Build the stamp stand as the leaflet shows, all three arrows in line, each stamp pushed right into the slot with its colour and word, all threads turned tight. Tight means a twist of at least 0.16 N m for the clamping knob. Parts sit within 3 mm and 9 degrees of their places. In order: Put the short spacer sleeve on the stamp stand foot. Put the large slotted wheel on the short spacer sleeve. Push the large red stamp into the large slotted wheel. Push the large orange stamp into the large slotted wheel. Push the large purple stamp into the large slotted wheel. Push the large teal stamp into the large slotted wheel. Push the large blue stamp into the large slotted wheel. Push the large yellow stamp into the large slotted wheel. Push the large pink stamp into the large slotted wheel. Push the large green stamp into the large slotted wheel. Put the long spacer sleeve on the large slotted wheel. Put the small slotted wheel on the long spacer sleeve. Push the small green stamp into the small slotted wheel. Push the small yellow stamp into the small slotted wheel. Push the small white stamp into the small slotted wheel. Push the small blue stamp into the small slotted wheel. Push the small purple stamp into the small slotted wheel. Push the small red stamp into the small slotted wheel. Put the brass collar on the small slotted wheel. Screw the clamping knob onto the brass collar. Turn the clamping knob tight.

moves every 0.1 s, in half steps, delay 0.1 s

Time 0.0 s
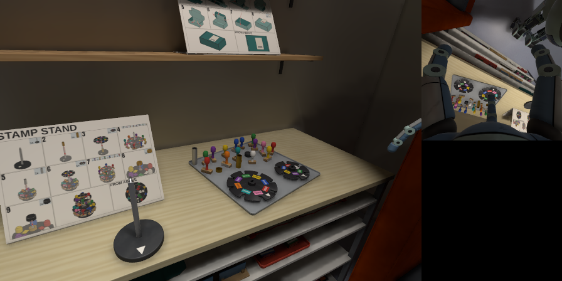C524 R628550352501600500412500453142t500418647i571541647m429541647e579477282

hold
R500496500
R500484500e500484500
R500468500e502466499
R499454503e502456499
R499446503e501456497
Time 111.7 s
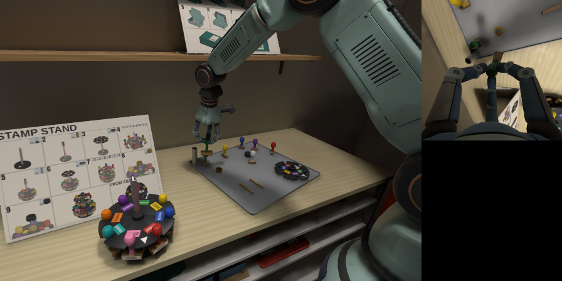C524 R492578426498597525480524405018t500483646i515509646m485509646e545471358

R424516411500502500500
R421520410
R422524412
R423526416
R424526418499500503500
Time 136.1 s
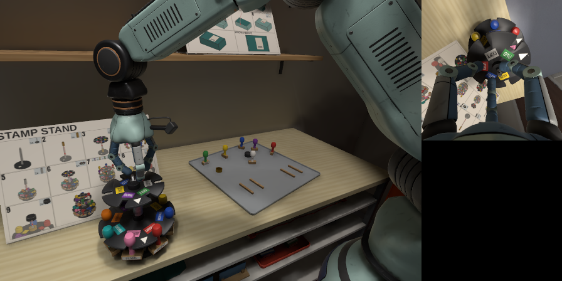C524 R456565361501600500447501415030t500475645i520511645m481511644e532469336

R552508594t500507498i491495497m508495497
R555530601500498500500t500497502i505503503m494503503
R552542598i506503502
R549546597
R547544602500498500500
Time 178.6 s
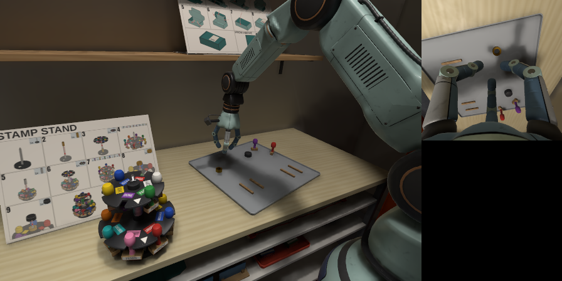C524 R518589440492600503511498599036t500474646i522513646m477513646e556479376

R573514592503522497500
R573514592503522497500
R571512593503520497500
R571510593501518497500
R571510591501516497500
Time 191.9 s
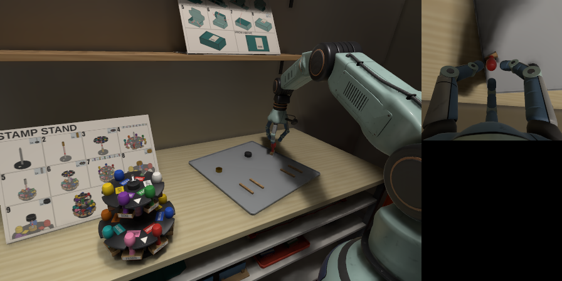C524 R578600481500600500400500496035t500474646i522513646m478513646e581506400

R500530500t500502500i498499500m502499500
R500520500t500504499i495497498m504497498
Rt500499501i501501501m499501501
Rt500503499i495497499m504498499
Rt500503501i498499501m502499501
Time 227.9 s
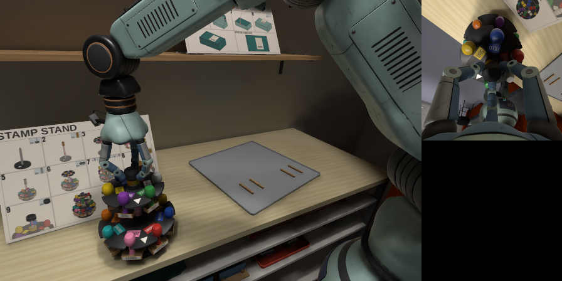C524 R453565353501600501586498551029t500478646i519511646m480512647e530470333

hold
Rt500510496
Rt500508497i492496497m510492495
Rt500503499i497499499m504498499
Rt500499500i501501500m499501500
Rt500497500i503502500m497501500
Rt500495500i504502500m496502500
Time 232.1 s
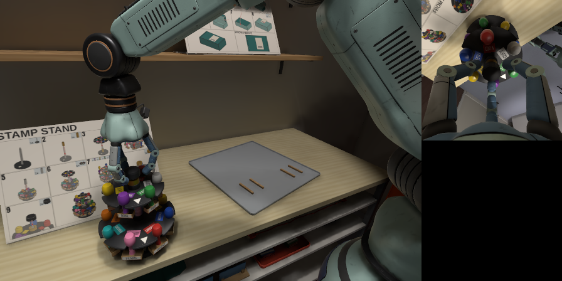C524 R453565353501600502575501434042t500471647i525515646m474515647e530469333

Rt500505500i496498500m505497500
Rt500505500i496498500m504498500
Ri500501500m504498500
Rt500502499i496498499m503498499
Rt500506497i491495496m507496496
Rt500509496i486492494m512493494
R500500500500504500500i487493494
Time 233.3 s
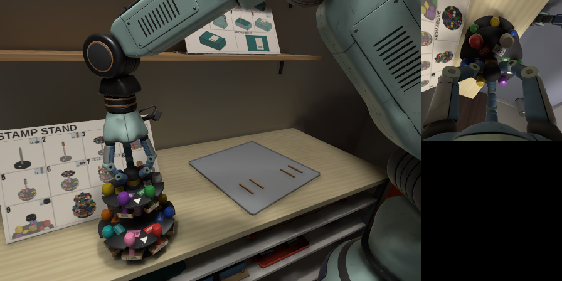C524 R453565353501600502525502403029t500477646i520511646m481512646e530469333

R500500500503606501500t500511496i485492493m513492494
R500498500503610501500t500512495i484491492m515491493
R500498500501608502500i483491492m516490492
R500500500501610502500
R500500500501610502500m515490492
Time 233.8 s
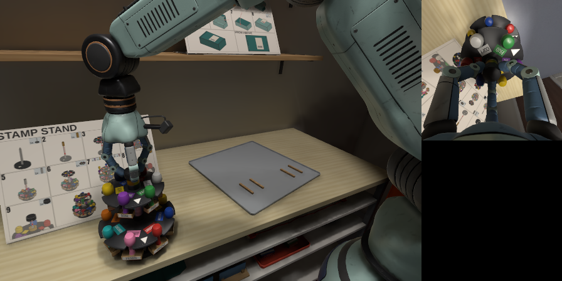C524 R453565353501600503430503429029t500478646i520511646m481511646e530469332

R500498500501608502500
R501498502501608502500
R501500502501608502500
R501500502501608502500
R501498502501610502500
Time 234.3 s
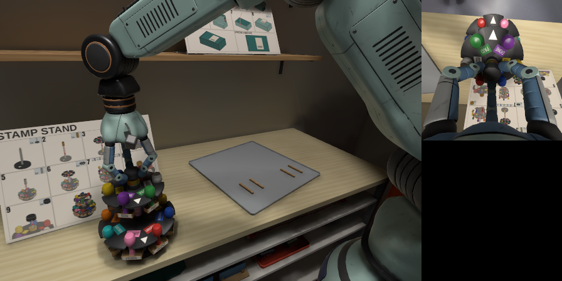C524 R452565353501600502403500523029t500478646i520511646m481511646e530470333

R503498501501608502500
R503500501501606502500
R503500501500610500500
R503498501502610499500
R502500499503610501500
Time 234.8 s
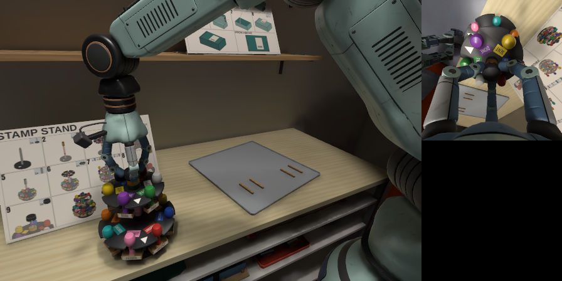C524 R452565353501600502471499596029t500478646i520510646m481511646e530470333

R502500499501606502500
R503498501501608502500
R502500499501608502500t500512495i482492491
R502500499501606502500
R502498499500590500500
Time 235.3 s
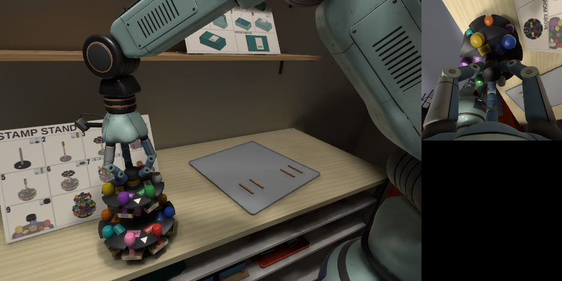C524 R452565353500600502566499575029t500478646i520511646m481511646e530469333

R502500499500570500500
R502500499500540500500
Rt500510496i485494493m512492494
Rt500512495i483493492m514491493
Ri482492491m515490492
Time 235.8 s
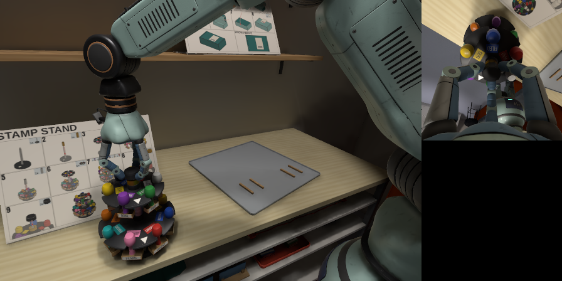C524 R453565353500600502587499549030t500477646i520511646m480511646e530469333

Rt500509496i487494494m511493495
Rt500503499i495498499m504497499
Rt500499500i501501500m499501500
Rt500497500i503502500m497502500
Rt500495500i504502500m496503500
Ri503502500
hold
Rt500499500i502501500m498501500
R500500500500496500500t500499500i501501500
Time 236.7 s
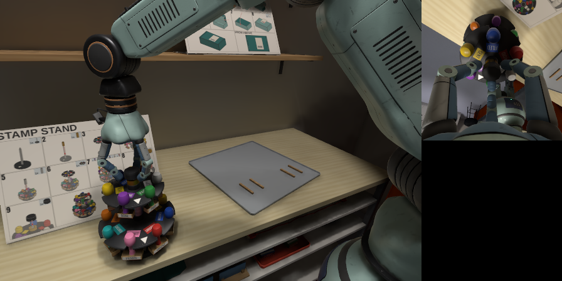C524 R453565353501600501587499549040t500471646i524514646m476514646e530469333

R500500500500472500500i501501500
R500500500500444500500
R500500500499418498500m499500500
R500498500499402498500
R498500501499396498500
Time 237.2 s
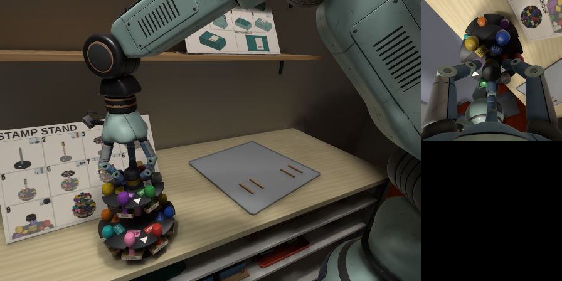C524 R453565353501600502554498584043t500471646i526514647m474515646e530470333

R500500500499392498500
R500500500499392498500
R500500500499392498500
R500500500499392498500
R500500500499392498500
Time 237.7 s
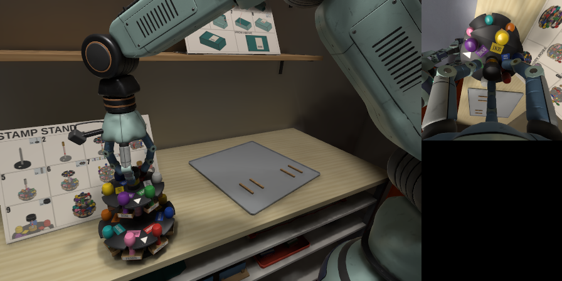C524 R453565353502600502456499590043t500471646i526515647m474515646e530470333

R500500500499392498500
R500500500499392498500
R500500500499392498500
R500500500499390498500
R500500500499390498500
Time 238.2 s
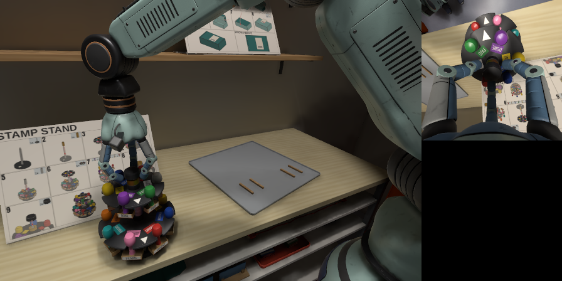C524 R453565353501600503400501509043t500471646i526515647m474515646e530469332

R500500500499392498500
R500500500499392498500
R500500500499392498500
R500500500499392496500
R500500500499392496500
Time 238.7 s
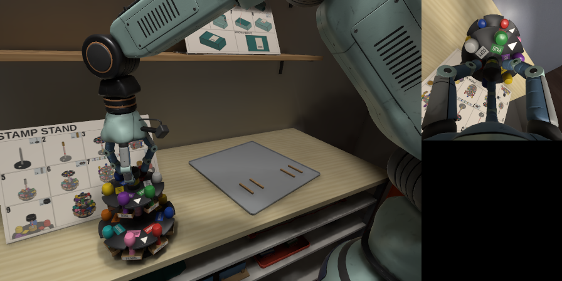C524 R453565353501600503450503413043t500471646i526515647m474515646e530469332

R500500500499392498500
R500500500499392498500
R500500500499392498500
R500500500499396498500
R500500500499410498500
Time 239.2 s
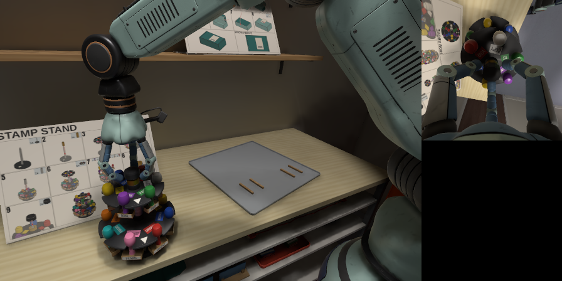C524 R453565353501600503539502408043t500471646i526515647m474515646e530469332

R500500500497432499500
R500500500498462501500
R500500500
hold
Rt500504500i496498500m504498500
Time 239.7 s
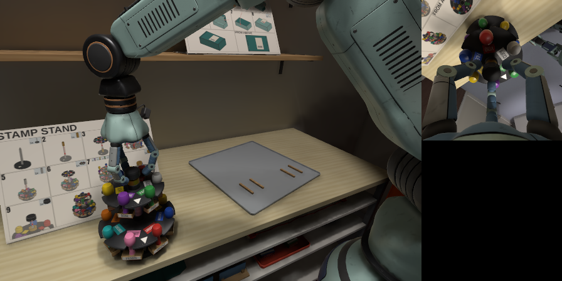C524 R453565353501600502574501432043t500471646i526515647m474515646e530469333

hold
Rt500504500i496498500m504498500
Rt500504500i496498500m504498500
Rt500504500i496498500m504498500
Rt500500501i499499500m502499500
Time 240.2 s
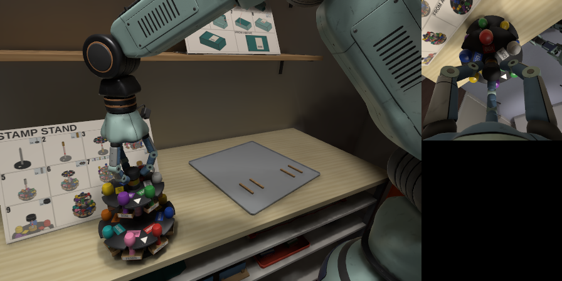C524 R453565353501600502573501432033t500475647i521512647m479512647e530469333

Rt500504499i495497498m505497498
Rt500508496i491495495m510494495
R500500500500504500500t500511495i488493494m512493494
R500500500500526500500t500509496
R500500500502554499500i489494495
R500498500503582501500
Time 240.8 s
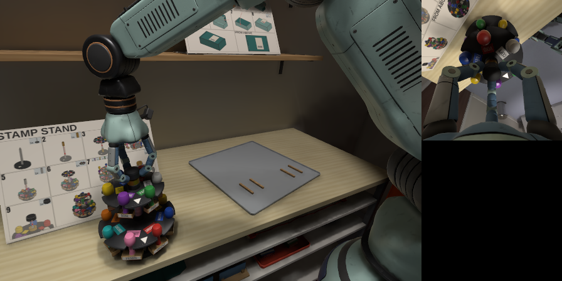C524 R453565353501600502558501418029t500477646i519511646m480512646e530470332

R500498500501598502500
R502500499501606502500t500509496i488494495m511493495
R502500499501608502500t500511496i486493494m513492494
R500498500501610502500t500512495i485492493m515491493
R501498502501606502500t500513494i485491492m516491492
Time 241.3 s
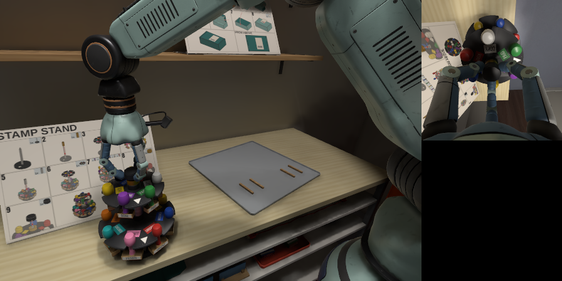C524 R453565353501600503463503407029t500477646i519511646m480511646e530470332

R500500500503606501500
R502500499503608501500
R502498499501608502500
R500498500501608502500
R500500500501608502500
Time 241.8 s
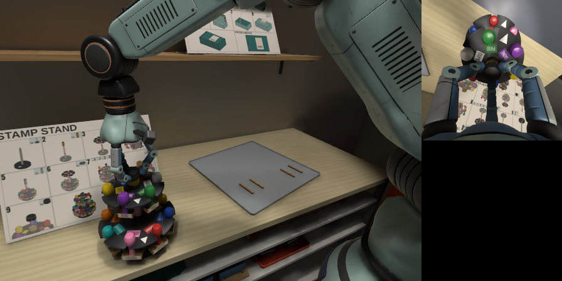C524 R453565353502600503402502483029t500477646i519511646m480511646e530470332

R502500499501610502500
R502498499503610501500
R500498500503606501500
R500500500501606502500
R502500499501608502500
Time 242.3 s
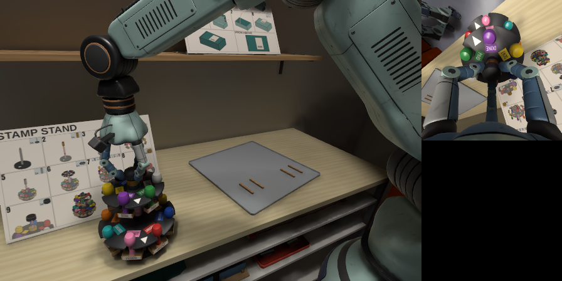C524 R453565353502600502435500576029t500477646i519511646m481512646e530470333

R502498499503608501500
R500498500503608501500
R500500500501608502500
R500498500501608502500
R500498500503608501500t500512495i484491492m515489492
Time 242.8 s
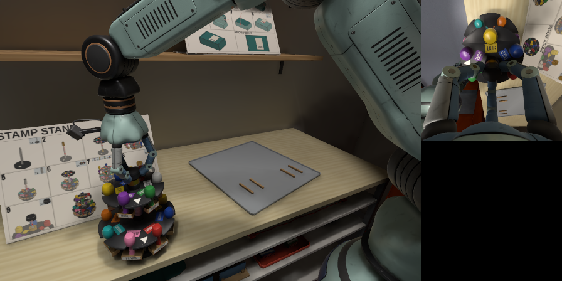C524 R453565353502600502541498591029t500477646i519511646m481512646e530470333

R500500500503604501500
R502498499501590502500
R502498499501570502500
R500500500500538500500t500510496i486493494m512492494
R500498500500512500500t500509497i488494495m511493495
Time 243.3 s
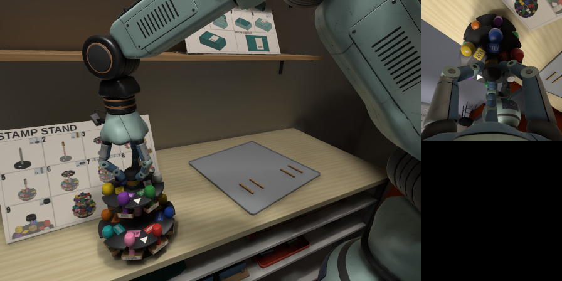C524 R453565353501600502586498550029t500477646i519511646m481511646e530470333

Rt500508497i489494495m510493495
hold
Rt500506497i491496496m508495496
Rt500502499i497499499m503498499
Rt500499500i501501500m499501500
Rt500497500i503502500m497502500
Rt500495500i504502500m496502500
hold
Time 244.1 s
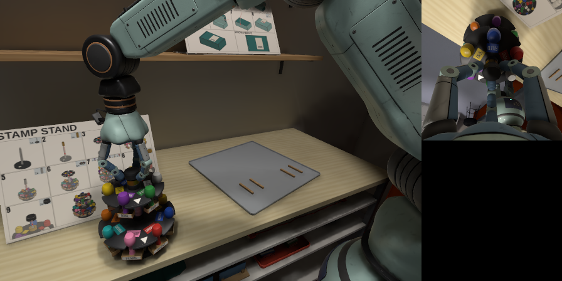C524 R453565353501600502587498550036t500473646i522513646m478513646e530470333

Ri503502500m497502500
hold
R500502500500496500500
R500502500500474500500i501501500
R500500500500446500500
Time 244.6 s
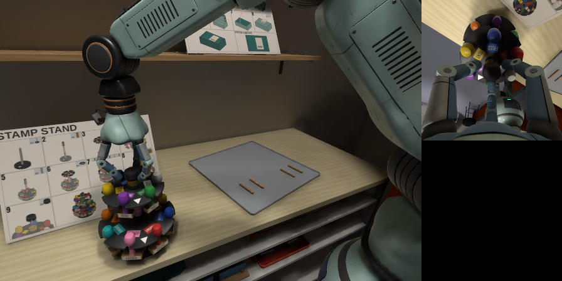C524 R453565353501600502582498557043t500471646i525515646m475515646e530470333

R500498500499420498500
R500500500499400498500
R500500500499394498500
R500500500499392498500
R500500500499392498500t500499500
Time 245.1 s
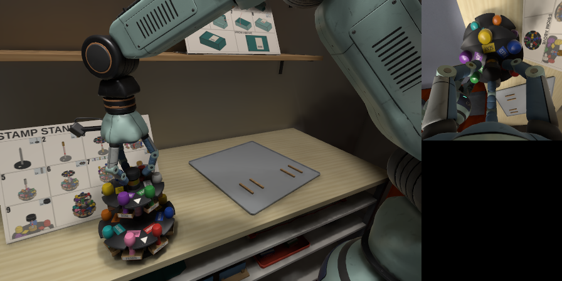C524 R453565353501600502505498600043t500471646i526515646m475515646e530470333

R500500500499392498500
R500500500499392498500
R500500500499392498500
R500500500499392498500
R500500500499390498500
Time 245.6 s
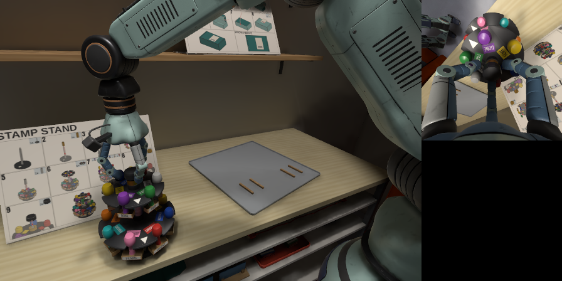C524 R453565353501600503417499556044t500470646i526515646m475515646e530470332

R500500500499392496500
R500500500499392496500
R500500500499392498500
R500500500499392498500
R500500500499392498500
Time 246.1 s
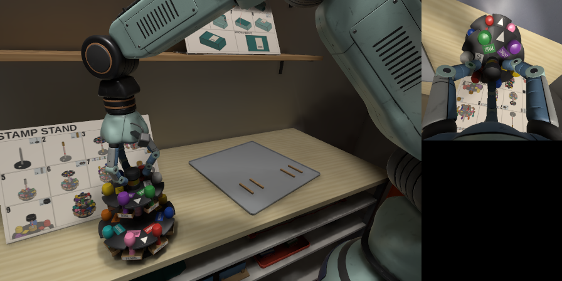C524 R453565353501600503410502457044t500470646i526515646m475515646e530469332

R500500500499394498500
R500500500499394498500
R500500500499392498500
R500500500499392498500
R500500500499390498500
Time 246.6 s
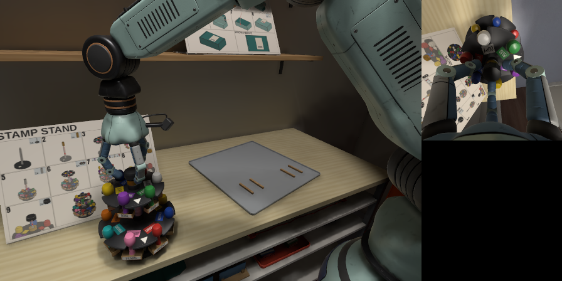C524 R453565353500600503489503401044t500470646i526515646m475515646e530469332

R500500500499392498500
R500500500499394498500
R500500500499410498500
R500500500499432498500
R500500500500462500500
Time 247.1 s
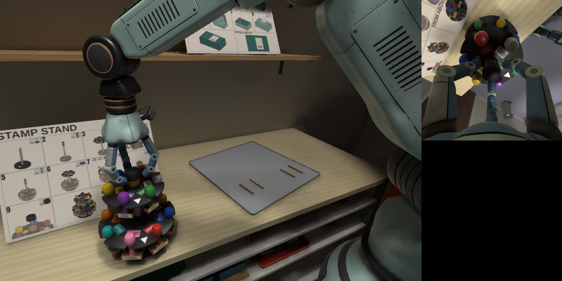C524 R453565353501600502572501431044t500470646i526515646m475515646e530469333

R500500500500488500500
hold
Rt500505500i496497500m503498500
Rt500510500i492495500
Rt500504500i496498500m503498500
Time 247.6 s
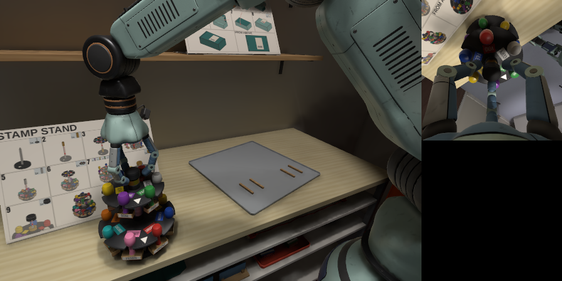C524 R453565353501600502574501433036t500475646i522513646m476514646e530469333

Rt500504500i496498500m504498500
Rt500499500i501500500
Rm504498500
Rt500503499i496498499m502499499
Rt500508497i489494496m508495496
R501500502500504500500t500509497m509495496
R500500500501526502500t500509497i489493495m510494495
